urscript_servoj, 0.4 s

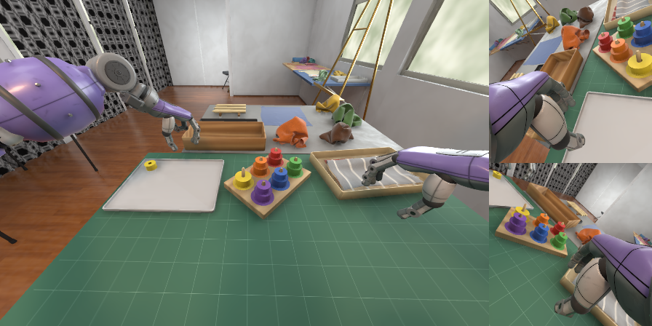R joints 113 99 -62 139 -96 53 -156, 433 -274 122, 16 7 -98, 92 36 18, 60, tips 15 9 125, 21 84 125, 4 84 125, -13 85 122. L joints 127 45 -77 78 96 -67 -14, 650 182 112, 0 0 -100, -69 72 0, 49, tips 15 -15 124, 24 -79 125, 6 -79 126, -10 -40 66. Torso joints 247. Base. Head 0 37. Camera 219 0 362, 80 0 -60, 0 -100 0
servoj([1.9692, 1.7323, -1.0893, 2.4252, -1.6755, 0.9214, -2.7143]) # right
rq_move(96) # right
set_thumb([0.015, 0.009, 0.125]) # right
set_index([0.021, 0.084, 0.125]) # right
set_middle([0.004, 0.084, 0.125]) # right
set_ring([-0.013, 0.085, 0.122]) # right
servoj([2.2215, 0.7929, -1.3377, 1.3681, 1.6820, -1.1734, -0.2530]) # left
rq_move(126) # left
set_thumb([0.015, -0.015, 0.124]) # left
set_index([0.024, -0.079, 0.125]) # left
set_middle([0.006, -0.079, 0.126]) # left
set_ring([-0.010, -0.040, 0.066]) # left
set_torso([0.247])
set_base([0.000, 0.000, 0.0000])
set_head([0.0001, 0.6489])

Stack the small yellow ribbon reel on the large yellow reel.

servoj([1.9716, 1.7317, -1.0861, 2.4250, -1.6726, 0.9253, -2.7146]) # right
set_thumb([0.015, 0.010, 0.125]) # right
servoj([2.2123, 0.8656, -1.3403, 1.2420, 1.7724, -1.1989, -0.4654]) # left
rq_move(125) # left
set_middle([0.006, -0.079, 0.125]) # left
set_ring([-0.010, -0.041, 0.065]) # left
set_torso([0.246])
set_base([0.000, 0.000, -0.0003])
set_head([0.0018, 0.6493])
